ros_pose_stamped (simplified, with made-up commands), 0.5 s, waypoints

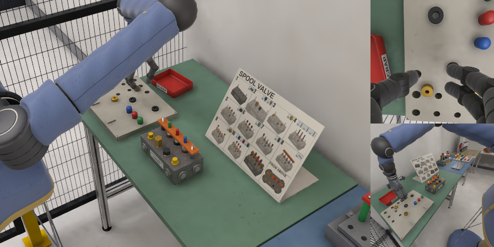R 740 152 80, 1 1 -100, -99 12 -1, 42, tips 0 -33 176, 15 31 178, -15 31 178. Base. Camera -191 -1191 1174, 51 59 -63, 75 -66 0
pose: {position: {x: 0.7398, y: 0.1515, z: 0.0803}, orientation: {x: -0.663, y: 0.749, z: -0.001, w: 0.007}}
gripper: {position: 0.0417}
thumb: {thumb_x: 0.0000, thumb_y: -0.0330, thumb_z: 0.1764}
index: {index_x: 0.0152, index_y: 0.0312, index_z: 0.1778}
middle: {middle_x: -0.0152, middle_y: 0.0313, middle_z: 0.1780}
base: {forward: 0.0000, left: 0.0000, turn_left: 0.000}

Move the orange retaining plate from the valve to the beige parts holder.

pose: {position: {x: 0.6824, y: -0.0340, z: 0.1271}, orientation: {x: -0.663, y: 0.749, z: 0.000, w: 0.003}}
gripper: {position: 0.0427}
thumb: {thumb_x: 0.0000, thumb_y: -0.0338, thumb_z: 0.1764}
index: {index_x: 0.0152, index_y: 0.0319, index_z: 0.1778}
middle: {middle_x: -0.0152, middle_y: 0.0320, middle_z: 0.1779}
